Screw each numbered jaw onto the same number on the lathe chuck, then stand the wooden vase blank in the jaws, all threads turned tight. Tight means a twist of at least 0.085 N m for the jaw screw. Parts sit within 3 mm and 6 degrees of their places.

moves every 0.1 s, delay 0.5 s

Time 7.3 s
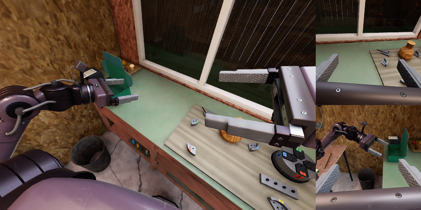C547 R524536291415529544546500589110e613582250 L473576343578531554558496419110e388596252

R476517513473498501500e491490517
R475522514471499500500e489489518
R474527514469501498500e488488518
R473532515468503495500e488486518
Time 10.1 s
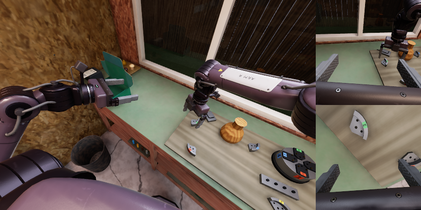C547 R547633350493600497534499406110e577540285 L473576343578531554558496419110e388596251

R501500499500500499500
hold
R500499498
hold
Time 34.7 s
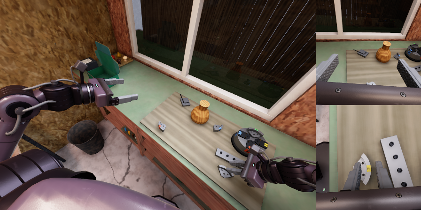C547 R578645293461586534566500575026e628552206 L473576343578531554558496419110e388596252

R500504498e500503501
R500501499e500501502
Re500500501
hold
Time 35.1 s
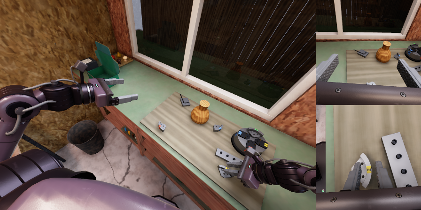C547 R577650293461586534567501575026e629553208 L473576343578531554558496419110e388596252

R500499499500500500474
hold
hold
hold
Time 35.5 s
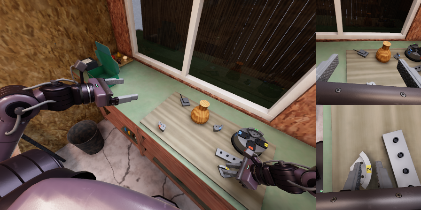C547 R577652293462586535567500575026e629555209 L473576343578531554558497419110e388596252

hold
hold
hold
hold
R500493499
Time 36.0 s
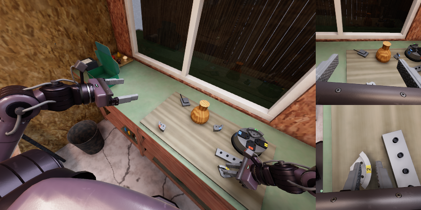C547 R577652293462586535567500575019e629555208 L473576343578531554558496419110e388596252

R501486500500502500500
R508476505500509500500
R518470509500518500500
R529469515500528500500
R538473519500534500500
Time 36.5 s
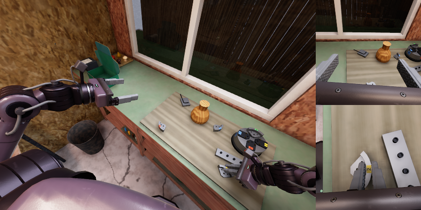C547 R577652293462586534567500575011e629555208 L473576343578531554558496419110e388596252

R544477521500536500500
R546480522500536500500
R547482522501536500500
R547485521501537499500
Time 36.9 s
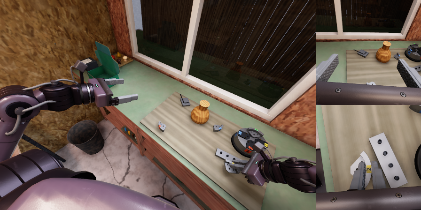C547 R583642296470586541580500560011e628554203 L473576343578531554558496419110e388596252

R544488519500535500500
R540490518500532500500e503492532
R534494515500527500500e502492531
R526498512500520499500e500495526
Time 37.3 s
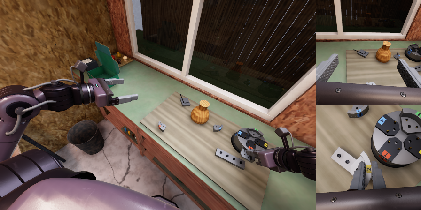C547 R602632306495586551600500509011e627553201 L473576343578531554558496419110e388596252

R515504508500511499500e500497520
R505509504500505500500e500501513
R500510502e500502509
R498509501
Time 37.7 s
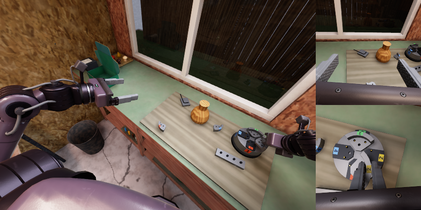C547 R621628314521586547591500459011e629550211 L473576343578531554558496419110e387596252

R498504500
hold
R499499499
hold
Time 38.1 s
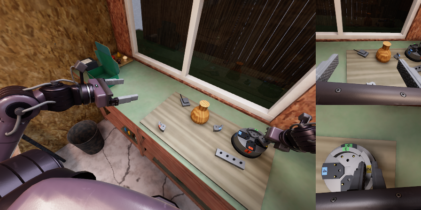C547 R627631317528586542584499445011e629549219 L473576343578531554558496419110e388596251

hold
R498500499
R497501500
R498501499
R499501499
R500502499
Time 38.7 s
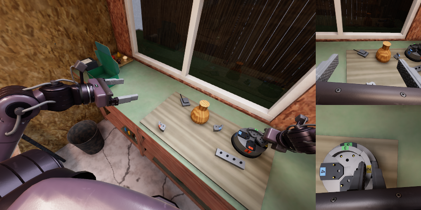C547 R627633318528586543584500446011e628550220 L473576343578531554558496419110e388596252

R500503499
R499503498
R499503498
hold
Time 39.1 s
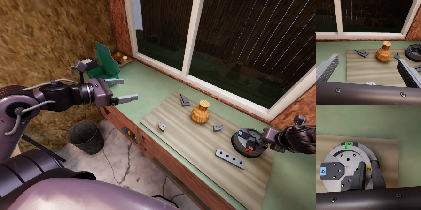C547 R626634318528586543584500446011e628550220 L473576343578531554558496419110e388596252

hold
hold
R499500500500500500510
hold
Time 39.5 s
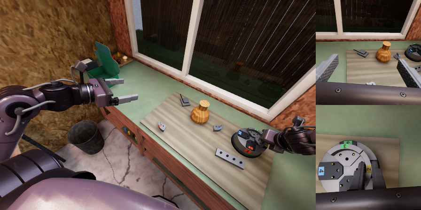C547 R626636318528586543584500446011e628550221 L473576343578531554558496419110e388596252

hold
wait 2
R500499499
hold
hold
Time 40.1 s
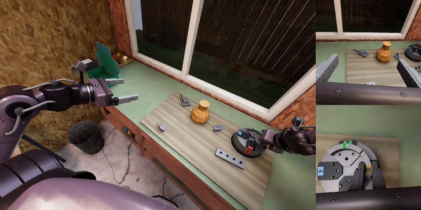C547 R627636318528586543584499446011e628550221 L473576343578531554558496419110e388596252

hold
hold
R500494499
R499488499
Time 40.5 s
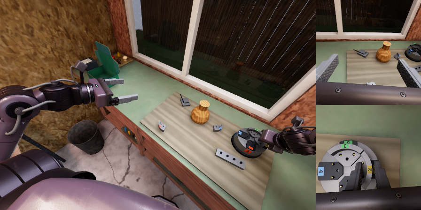C547 R626636318528586543584499446021e628550221 L473576343578531554558496419110e388596252

R496483502499501501500
R490483506497503502505
R479490514493508505500
R469499521489513508500
R461507527488516510500
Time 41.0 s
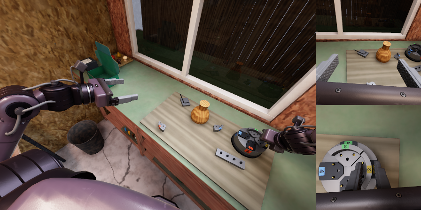C547 R626634318528586543584500446021e628550221 L473576343578531554558496419110e388596252

R457511529487517512500
R456515528488517513500e463500565
R457516527490517513500e458496558
R463516524491515512500e459499547
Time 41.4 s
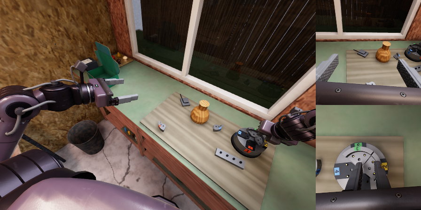C547 R620629323526590534579500439025e627548229 L473576343578531554558497419110e387596252

R469515520493513511500e461503538
R478514514496509508500e472506525
R487514509499505505500
R495513503
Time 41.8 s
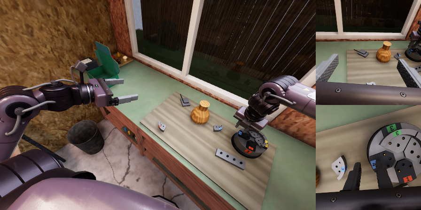C547 R602635335514598510560500420026e615547257 L473576343578531554558496419110e388596251

R499510500
hold
hold
hold
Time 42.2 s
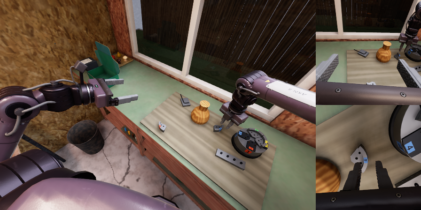C547 R590642344501600500546499411026e600548273 L473577343578531554558496419110e388596251

R501500498
hold
R502500497
hold
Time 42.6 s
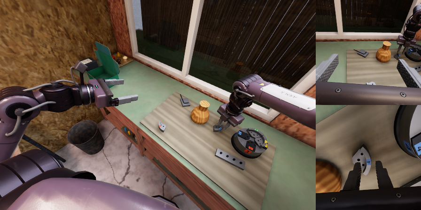C547 R589646345500600500545500411026e598551275 L473577343578531554558496419110e388596251

hold
hold
R500502498
R500505498
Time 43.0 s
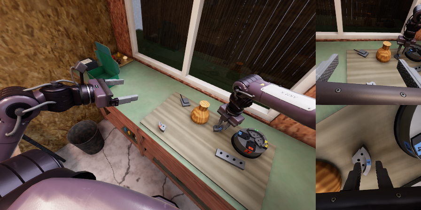C547 R589646345500600500545500411026e598551275 L473577343578531554558496419110e388596251

R500509499500499500500
R500512499
R500513499
R501511499
R500508498
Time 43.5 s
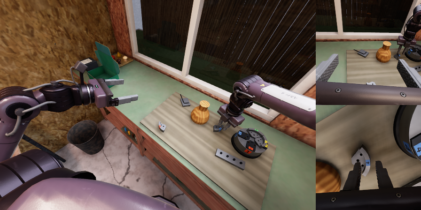C547 R589647344500600500545500411026e598552275 L473577343578531554558496419110e388596251

R501504498500500500500
R501501498
R500500498
R500500498500500500474
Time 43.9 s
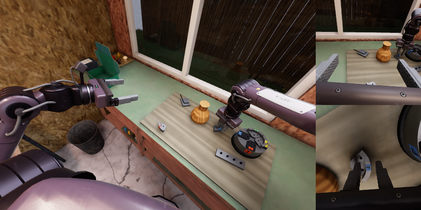C547 R589652345500600500546500411026e597554276 L473577343578531554558496419110e388596251

hold
hold
hold
R500499499
hold
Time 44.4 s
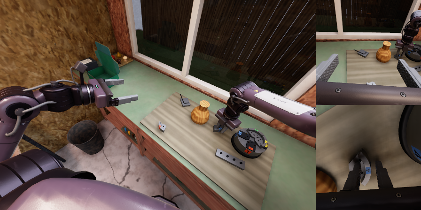C547 R589654344500600500546500411026e596556276 L473577343578531554558496419110e388596251

hold
hold
hold
hold
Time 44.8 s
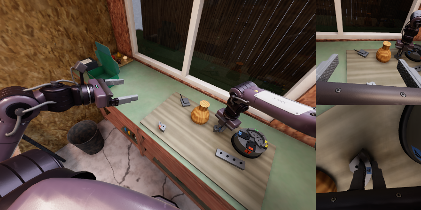C547 R589654344500600500546500411011e596556276 L473577343578531554558496419110e388596251

R500498499
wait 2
R500498498
hold
R500497498
R500492498500501500500
R501485498500504500500
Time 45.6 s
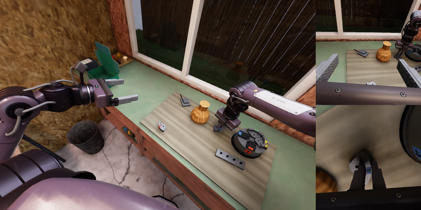C547 R589654344500600499546499411011e596556276 L473577343578531554558496419110e388596250

R503481497500516500500
R505480495500529500500
R506482493500538500500e508496495
R507483492500542500500e508490495
R509483492500544500500e508488494
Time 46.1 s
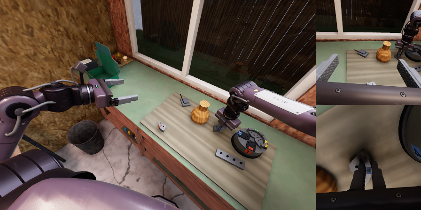C547 R588652344500600499545499411011e597554276 L473577343578531554558496419110e388596250

R509484492500545500500e507488494
R509486490500545500500e507486493
R511485490500545500500e507486492
R511486490500545500500e507490492
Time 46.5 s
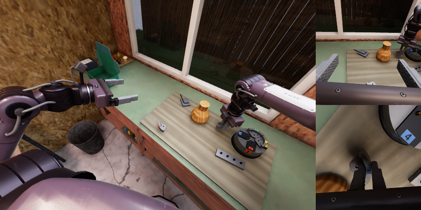C547 R590645343500600500508499400011e600552274 L473576343578531554558496419110e388596251

R511487489500546500500e507492492
R511487490500546500500e507491491
R512489489500545500500e506492492
R512489490500544500500e506494492
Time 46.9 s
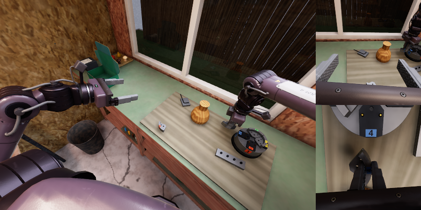C547 R594639340500600500444500417011e604546270 L473576343578531554558496419110e388596251

R510490490500542500500e505495493
R510493491500537500500e505497493
R509496491500531500500e505500494
R508502492500522500500e505505495
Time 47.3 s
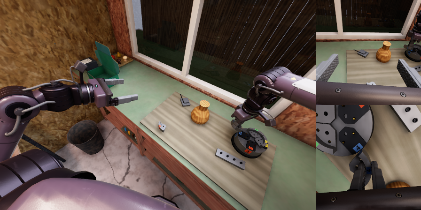C547 R600632335500600500402500481011e609541264 L473576343578531554558496419110e388596251

R507508493500512500500e503507498
R505510495500505500500e501506500
R503509497e500505501
R501505498e499503502
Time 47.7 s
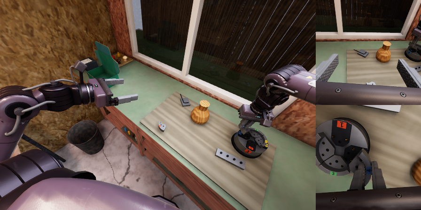C547 R604629332500600500408500540011e612539260 L473576343578531554558496419110e388596251

hold
hold
R501501497500501500500
R502503496
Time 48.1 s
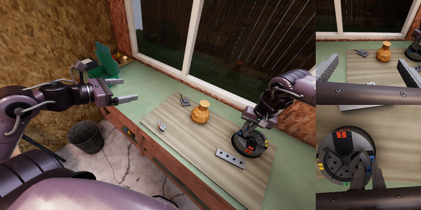C547 R607633330500600500416500555011e613542259 L473576343578531554558496419110e388596251

R502504497
R501503498
R500502498
R500502499
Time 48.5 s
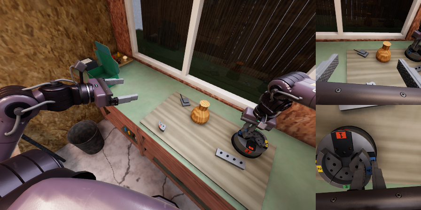C547 R607634330500600500416500555011e613542259 L473576343578531554558496419110e388596251

R500502499
R499502499
hold
hold
